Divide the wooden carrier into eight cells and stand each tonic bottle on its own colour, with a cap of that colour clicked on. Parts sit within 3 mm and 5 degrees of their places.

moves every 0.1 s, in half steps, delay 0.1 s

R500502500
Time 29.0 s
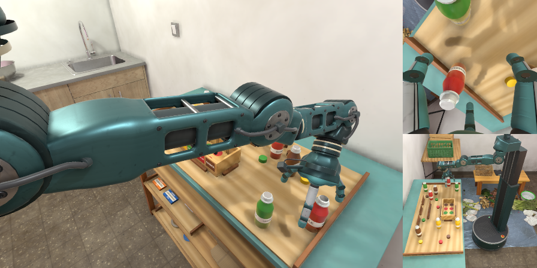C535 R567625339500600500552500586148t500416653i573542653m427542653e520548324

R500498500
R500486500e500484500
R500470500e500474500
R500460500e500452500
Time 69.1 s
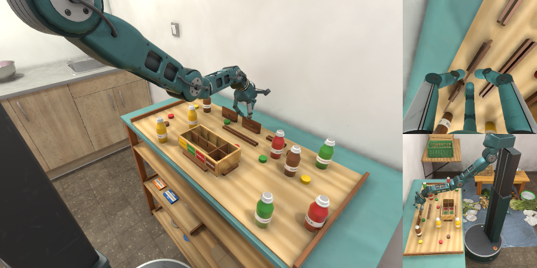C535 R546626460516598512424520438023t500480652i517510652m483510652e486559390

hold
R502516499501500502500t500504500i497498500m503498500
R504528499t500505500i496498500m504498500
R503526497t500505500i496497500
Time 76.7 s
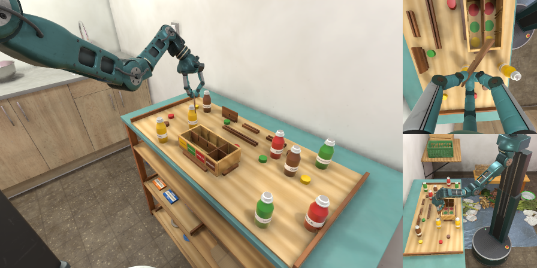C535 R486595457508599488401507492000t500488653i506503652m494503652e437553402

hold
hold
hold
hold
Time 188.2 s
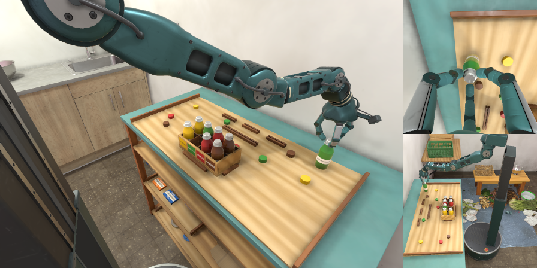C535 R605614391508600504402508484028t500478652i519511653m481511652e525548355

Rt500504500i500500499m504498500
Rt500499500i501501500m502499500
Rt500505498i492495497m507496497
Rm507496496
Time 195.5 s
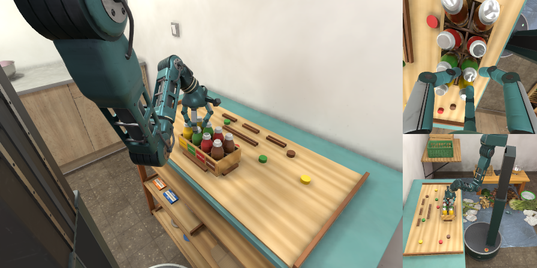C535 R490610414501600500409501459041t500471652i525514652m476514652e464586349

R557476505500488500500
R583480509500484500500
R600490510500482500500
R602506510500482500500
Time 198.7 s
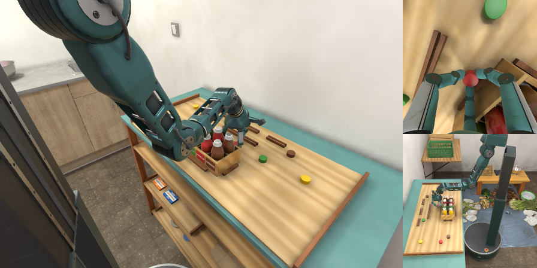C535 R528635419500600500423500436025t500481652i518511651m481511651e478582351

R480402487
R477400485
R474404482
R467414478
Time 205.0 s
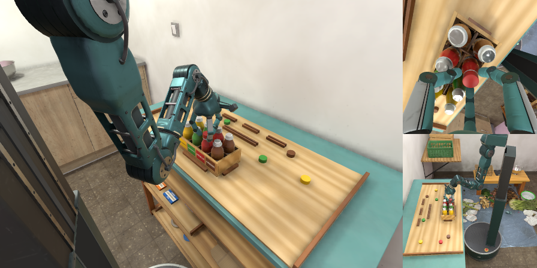C535 R499612403500600500423500436040t500472652i524514652m475514652e465588337

R501500498
R501498498
R501498498
R501498498
R501494498
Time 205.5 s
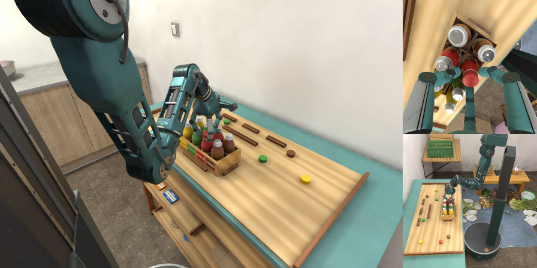C535 R499612403500600500423500436041t500471653i525514652m475514653e465588338

R501488498
R505480497500502500500
R515474496
R540472495500506500500
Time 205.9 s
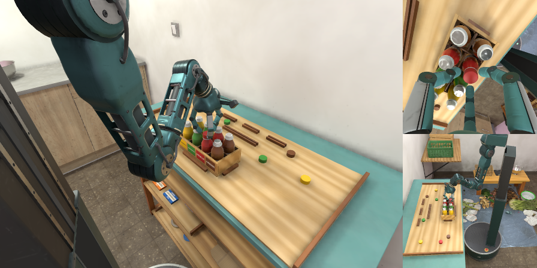C535 R500608403500600500422500437041t500471653i525514652m475514653e466588339

R567474494500512500500
R587486493498516501500
R599498492500518500500
R601512491500520500500
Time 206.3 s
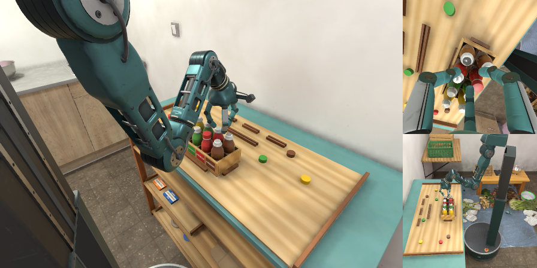C535 R515604402499600500417499445041t500471653i525514652m475514653e472586345

R597526491499518498500
R587548491499516498500
R573568493501514498500
R567580494501512498500
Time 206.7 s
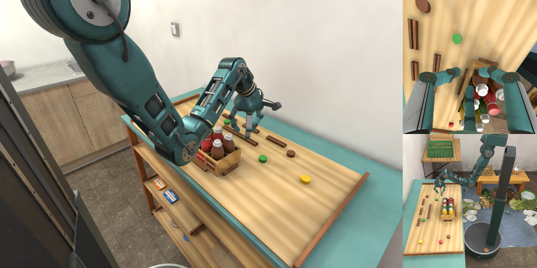C535 R537613401499600500410499457041t500471653i525514652m475514653e482583348

R565584495501512498500
R561582496501512498500
R552578494500510500500
R538560496500508500500
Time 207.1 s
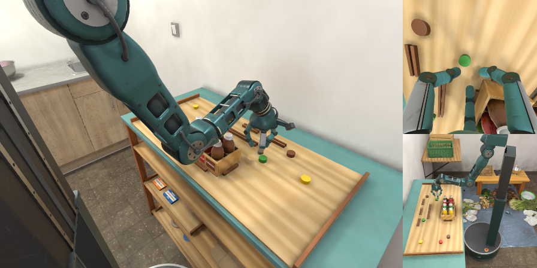C535 R549628400499600500407499464041t500471653i525514652m475514653e485582348

R520540497501504498500
R508520498
hold
hold
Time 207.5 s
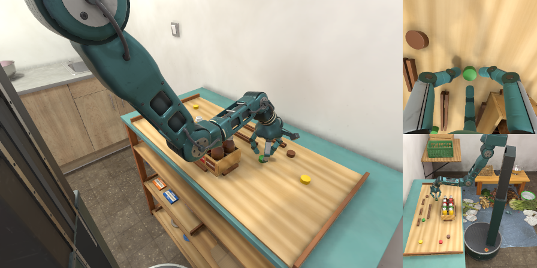C535 R553636400500600500406500467041t500471653i525514652m475514653e488580349

hold
hold
R500516500t500506500i497498501m505497500
R500528500
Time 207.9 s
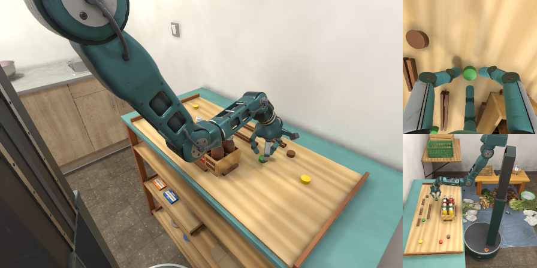C535 R553636400500600500406500467041t500471653i525514652m475514653e488580349

R499526498t500506500i496498501m505497500
R499516498t500506500i495497500m505497500
Rt500506500i495497500m505497500
Rt500501499i498499499m502499499
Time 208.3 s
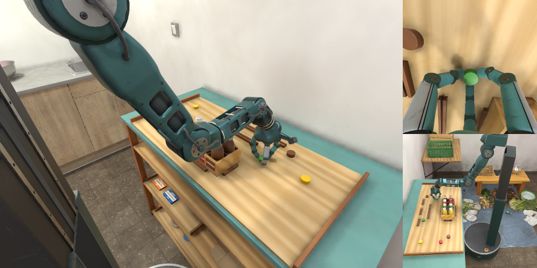C535 R553640401500600500406500467030t500478653i521512653m480511653e488580349

Rt500506496i490494495m509495495
Rt500512493i482490490m517490490
Rt500517492i478487488m521488488
R501502498
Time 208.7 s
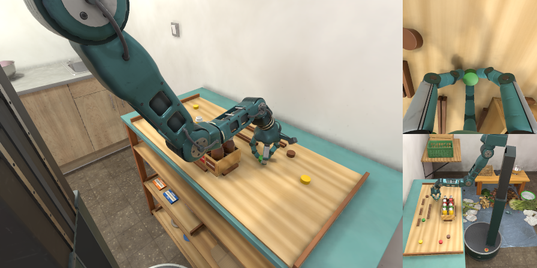C535 R553640401500600500406500467027t500479652i520512652m482510652e488580349

hold
R499500498m519489489
R496488499t500515493
R489474499
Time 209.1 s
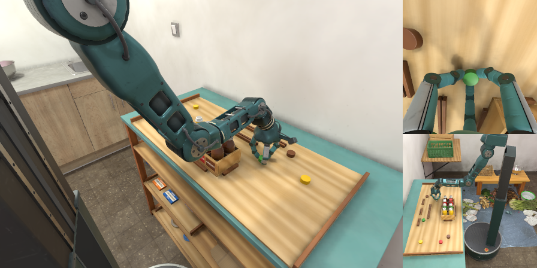C535 R553640401500600500406500467026t500480652i520511652m482510652e488580349

R474452503500498500500
R458434507
R446426508
R440422510501498502500
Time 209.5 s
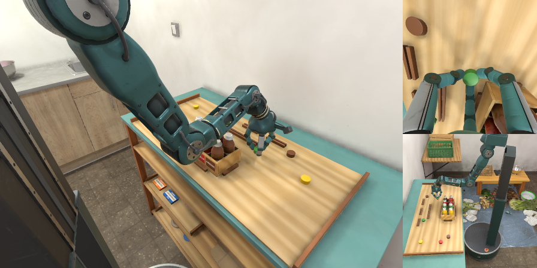C535 R544626402501600500406501466026t500480652i520511652m482510652e483582348

R439424512499496502500
R439424512
R435430513500498500500
R429440513501496502500
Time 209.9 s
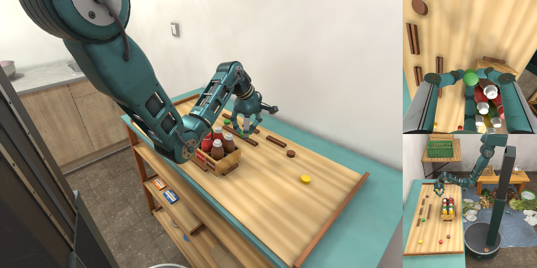C535 R532611405500600500407500464026t500480652i520511652m482510652e480583349

R417462514499496502500
R408482519499496502500
R402496520501496502500
R402500520500496500500
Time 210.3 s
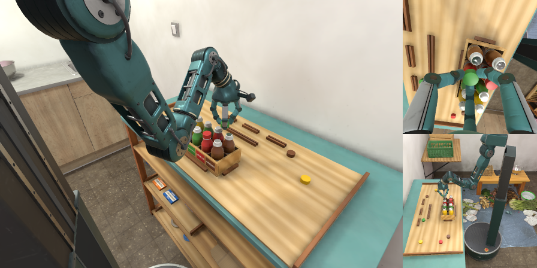C535 R513604409500600500408500461026t500480652i520511652m482510652e474583352

R408502519
R415504517501496502500
R439508510
R462508506
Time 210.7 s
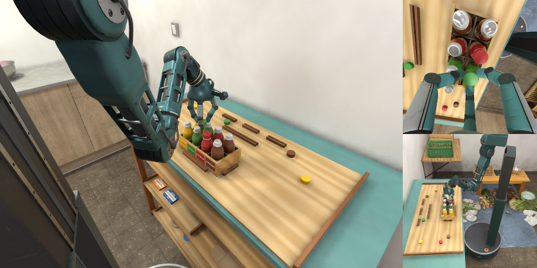C535 R493604413501600500409501459026t500480652i520511652m482510652e466585351

R484504500
hold
R501502498
hold
R502504499t500520490i474484483m525486485
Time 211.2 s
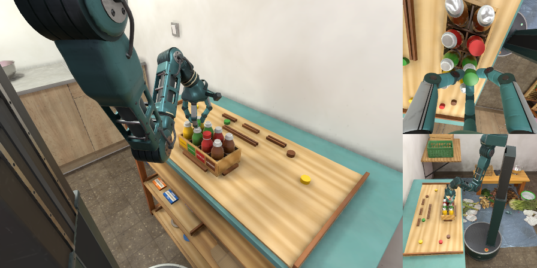C535 R490605414500600500409500459026t500480652i520511652m482510652e464585351

R502512501t500533479i459476465m539478467
R502524501t500542467i451472446m547473448
R502528499m547473448
R501528498i451471445m546474450
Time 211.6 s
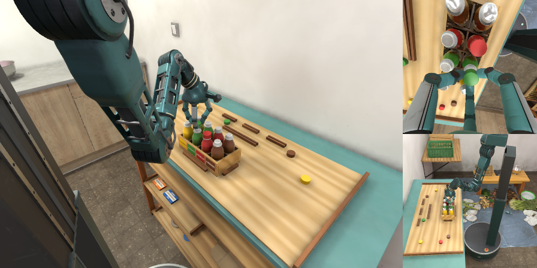C535 R490607415500600500409500459024t500481651i520511652m484509651e464585350

R501528498t500539471i451472449m544475455
R501528496t500535476i455473457m540477463
R501528496t500532479i457475462m537479468
R501534496t500536474i454474457m541476459
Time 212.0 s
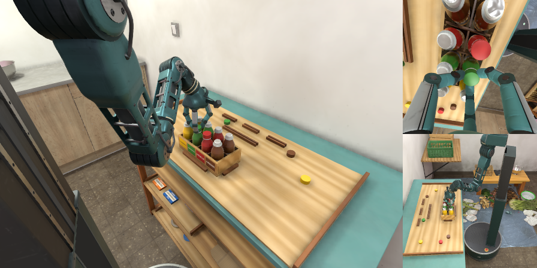C535 R490612415500600501409501459024t500481651i520512652m484509650e464586348

R501534498t500540470i452472452m544474453
Rt500541467i451472448m545474449
Rt500541468m545474451
R503530495497500503500
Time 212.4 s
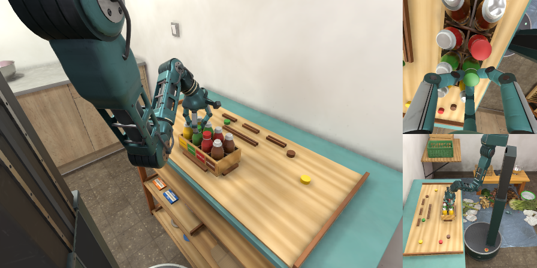C535 R490612415501600501409501459023t500481650i521512651m485508649e464586348

R503524495i450471449
R503516495
R503508495
R503500495
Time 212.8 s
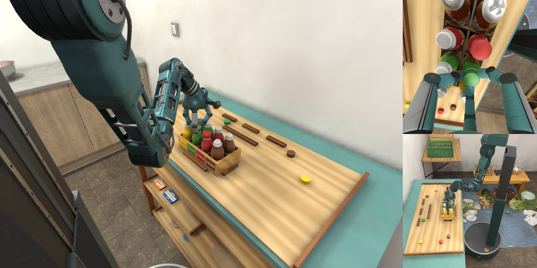C535 R490612415500600500409501459023t500482650i521512650m486508649e464586348

R503492495
R501486496
Rt500537474i453473456m541476460
Rt500533479i456475464m537479468
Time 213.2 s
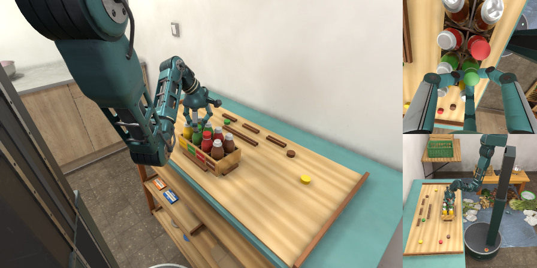C535 R490611415500600499409500459023t500482650i521512651m486508649e464586349

Rt500530481i459476468m535480471
Rt500531481
Rt500529483i461477471m533481474
R501502498t500524487i466480478m527484481
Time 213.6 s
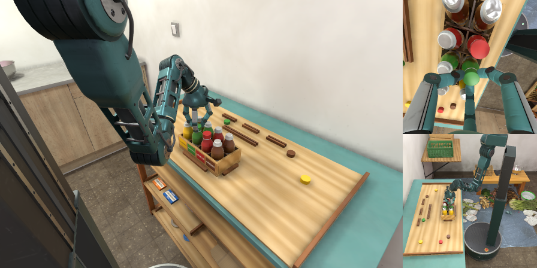C535 R490610415500600500409500459024t500481650i521512652m485508650e464585349

R499506498498500501500t500518492i473484485m521488488
R498510499t500513495i480488490m514492493
R499510498t500509496i485491493m510494495
R501508498t500503499i493496498m503498499
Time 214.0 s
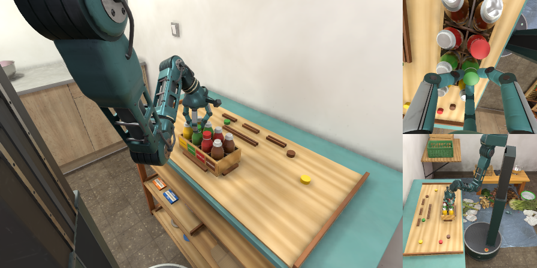C535 R490611415500600499409499459025t500480652i521512652m485509651e464585349

Rt500504499
Rt500505498i492495497m505497498
Rt500506498i490494496m506496497
Rt500507498m507495497
R503500497m507495497
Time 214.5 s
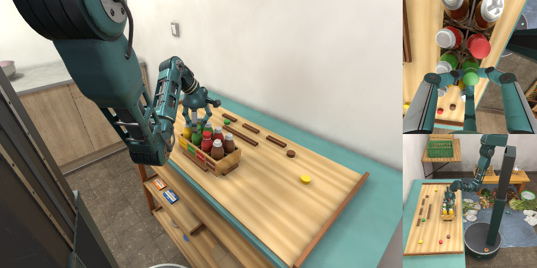C535 R490612415500600499409499459027t500479652i521512653m483510651e464585349

R505496495m507495497
R505496495t500507497m507495497
hold
R501504498
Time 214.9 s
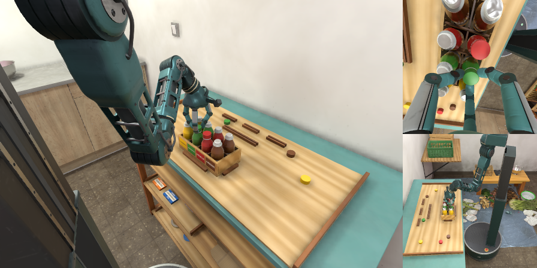C535 R490611415500600499409499459027t500479653i521512653m483510652e464585349

R501510498
hold
R501506496
Rm506495497
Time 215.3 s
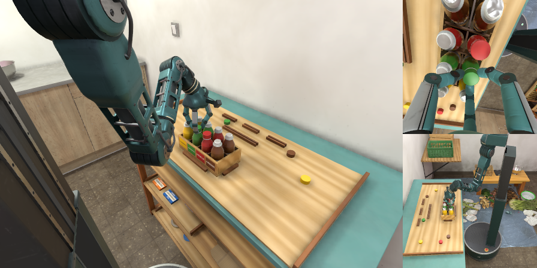C535 R490612415500600499409499459027t500479652i521512653m483510652e464585349

Rm506495497
Rt500505498i492496497m505496497
Rt500501499i497498499m502499499
Rt500499500i501500500m499500500
Rt500499500i501501500m499501500
Rt500498500i502501500m498501500
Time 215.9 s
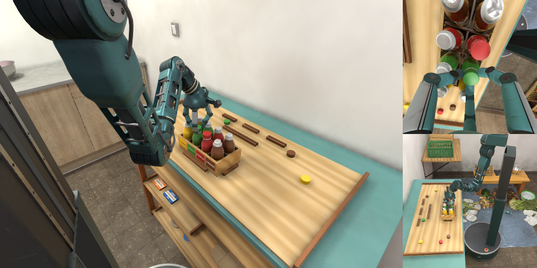C535 R490612415500600499409499459029t500478652i523513653m482510652e464586349

Rt500498500i502501500m498501500
Rt500494500i504502500m494503500
R501500498i503502500m495503501
Ri501500500m495503501
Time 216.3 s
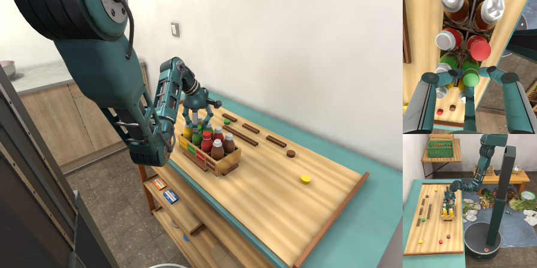C535 R490612415500600499409499459037t500474652i525515653m479512652e464586349

hold
hold
R501500498
R501498498
hold
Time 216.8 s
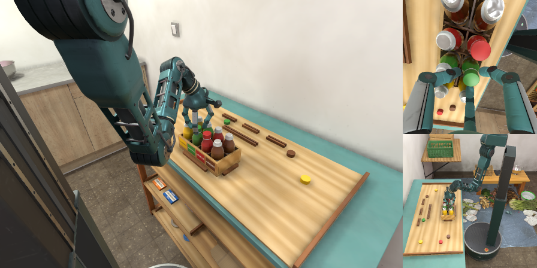C535 R490612415500600499409499459041t500472652i525515653m475514652e464586349

R501498498
R501494498
R501488498
R505478495
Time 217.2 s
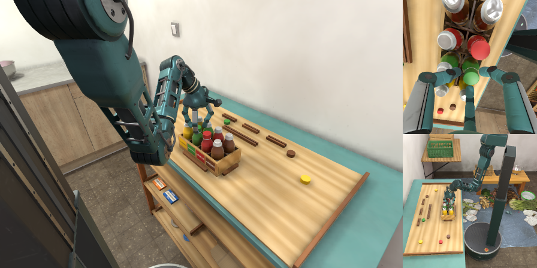C535 R490611415500600499409499459041t500472652i525515653m475514652e464585349

R514470490
R538472481500504500500
R564476468500508500500
R584486459500508500500
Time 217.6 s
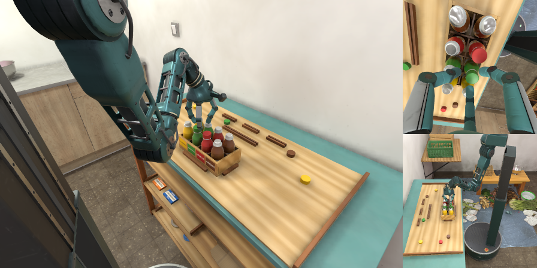C535 R496605412500600499408499461041t500472652i525515653m475514652e466585351

R597498453500510500500
R601504452500512500500
R601506452500510500500
R599514453499510498500
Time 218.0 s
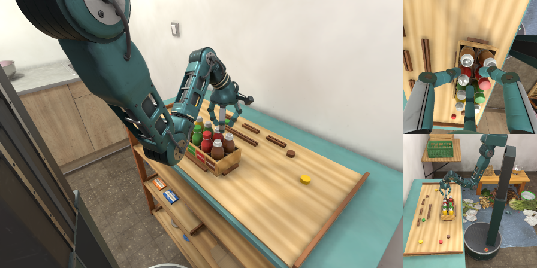C535 R517604403499600499405499468041t500472652i525515653m475514652e473584349

R597522453501512498500
R595532454501510498500
R594542456499510498500
R590548457499510498500
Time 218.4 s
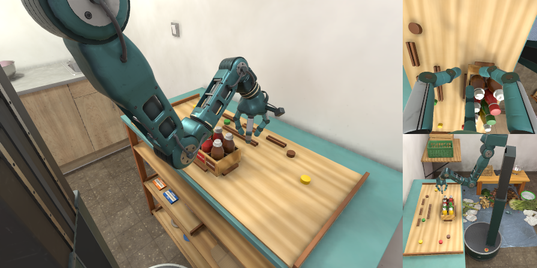C535 R538609393499600499403499475041t500472652i525515653m475514652e480584346

R590550457502510499500
R590550457502510499500
R590550457499510498500
R590550457499510498500
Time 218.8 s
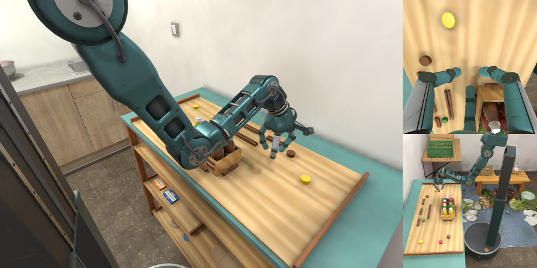C535 R560621383499600499401499484041t500472652i525515653m475514652e491581343

R589550460501508498500
R585550461501508498500
R579548464499508498500
R557540474499506498500
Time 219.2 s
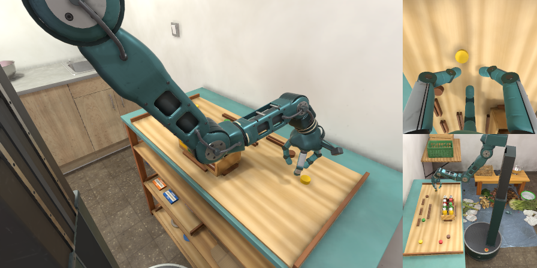C535 R576630375499600500401499490041t500472652i525515653m475514652e499577343

R533530485501504498500
R513518494
R504506499499500498500
hold
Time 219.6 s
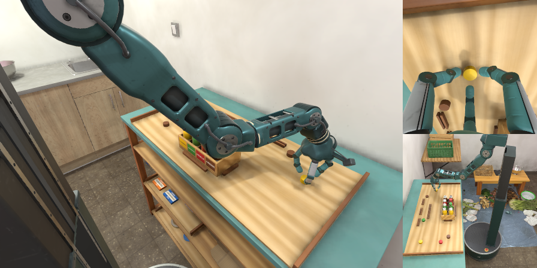C535 R583635372499600500400499492041t500472652i525515653m475514652e506573343

hold
R499502498
hold
R499510498t500505500i495497500m504498500
